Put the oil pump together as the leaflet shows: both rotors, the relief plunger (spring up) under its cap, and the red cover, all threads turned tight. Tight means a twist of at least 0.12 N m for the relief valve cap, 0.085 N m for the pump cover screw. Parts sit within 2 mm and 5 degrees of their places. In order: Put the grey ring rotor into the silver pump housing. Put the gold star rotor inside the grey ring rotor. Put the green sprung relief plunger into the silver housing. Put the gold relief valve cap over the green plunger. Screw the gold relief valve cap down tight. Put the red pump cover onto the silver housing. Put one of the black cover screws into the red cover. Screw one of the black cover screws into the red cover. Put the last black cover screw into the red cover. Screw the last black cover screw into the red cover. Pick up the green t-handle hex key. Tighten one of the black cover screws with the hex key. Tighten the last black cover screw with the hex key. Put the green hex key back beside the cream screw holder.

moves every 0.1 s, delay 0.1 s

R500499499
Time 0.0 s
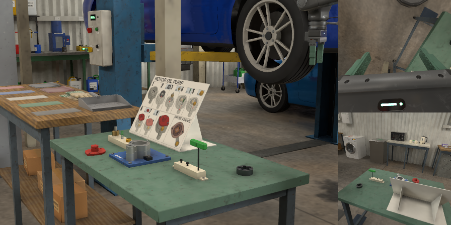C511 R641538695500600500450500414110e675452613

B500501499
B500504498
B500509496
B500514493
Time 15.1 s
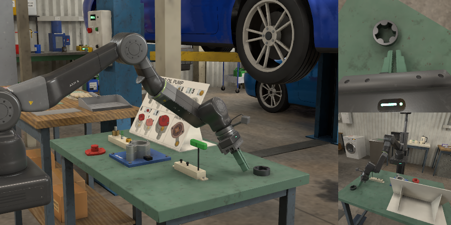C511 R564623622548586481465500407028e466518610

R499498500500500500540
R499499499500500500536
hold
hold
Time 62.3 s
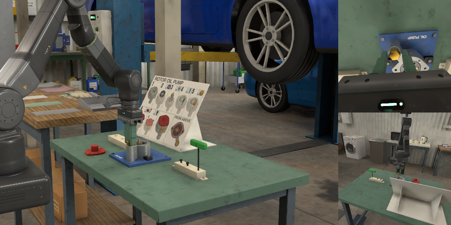C511 R462607652500600500437500578032e418474619

R500500499500446500500
R499499499500446500500
R499499499500447500500
R500499499500447500500
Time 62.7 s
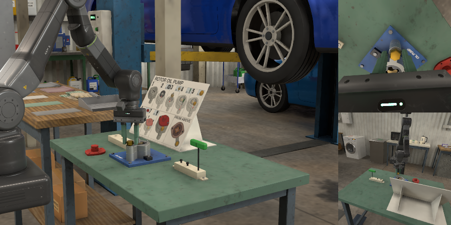C511 R462607652500600500400500509032e418474619

R500499499500449500500
R500499499500460500500
R499499499500474500500
R499500500500487500500
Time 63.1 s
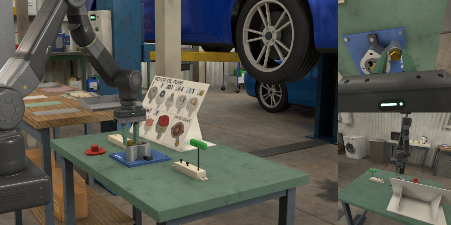C511 R462607652500600500418500443032e418474619

hold
R500499499
R500499499500500500468
hold
hold
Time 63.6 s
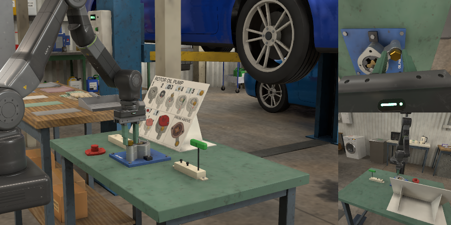C511 R462607652500600499420500440032e418474619

hold
hold
hold
R501499500501505499500
R501499500501523499500
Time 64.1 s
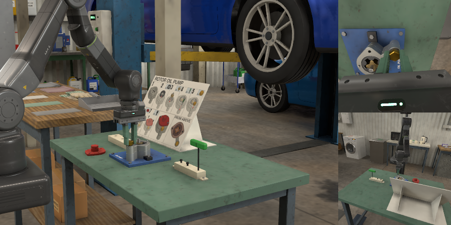C511 R462607652500600499420499440021e418475619

R501499500501542499500
R501499500501550499500
R501499500500551499500
R501499500500551499500
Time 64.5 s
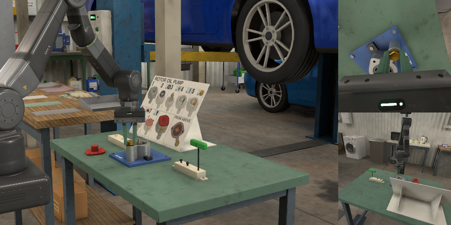C511 R462607652500600499400499496021e418475619

R501499500500552499500
R501499500500552499500
R501499500500552499500
R501499500500551499500
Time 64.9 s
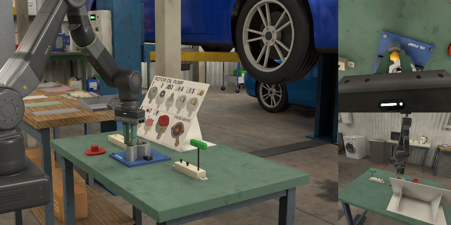C511 R462607652499600499425500566021e418475619

R501499500500551499500
R501499500500552499500
R502499500500552499500
R502499500500551499500
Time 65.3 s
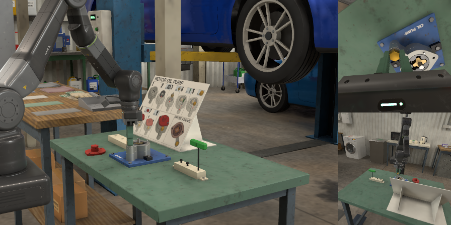C511 R462607652499600500501500600021e418475619

R502499500500551499500
R501499500499552500500
R501499500499552500500
R501499500500551499500
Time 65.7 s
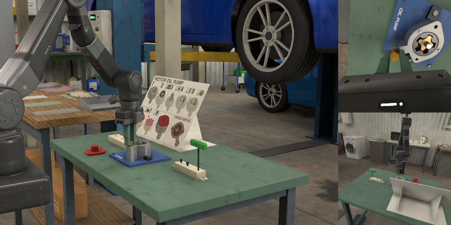C511 R462607652499600500563501578021e418475619

R501499500500551499500
R501499500500552500500
R501499500500552499500
R501499500499551499500
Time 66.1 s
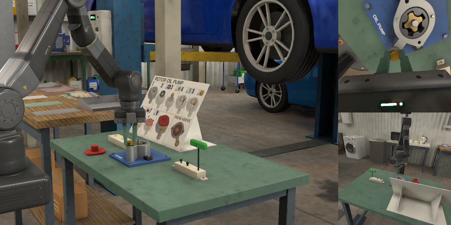C511 R462608652499600501599501513021e418475619

R501499500500546500500
R501499500500528500500
R501499500500510500500
hold
